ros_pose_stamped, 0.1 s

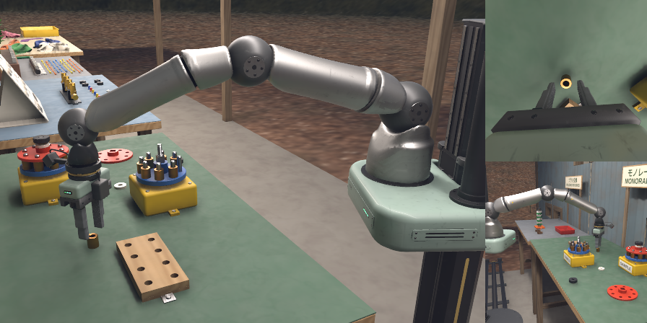R 734 125 46, 0 0 -100, -34 -94 0, 44. Base. Camera 434 1013 527, -3 -94 -35, -100 3 0
pose: {position: {x: 0.7344, y: 0.1251, z: 0.0457}, orientation: {x: -0.985, y: 0.170, z: -0.002, w: 0.001}}
gripper: {position: 0.0437}
base: {forward: 0.0000, left: 0.0000, turn_left: 0.000}

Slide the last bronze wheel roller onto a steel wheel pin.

pose: {position: {x: 0.7343, y: 0.1242, z: 0.0244}, orientation: {x: -0.985, y: 0.170, z: -0.001, w: 0.001}}
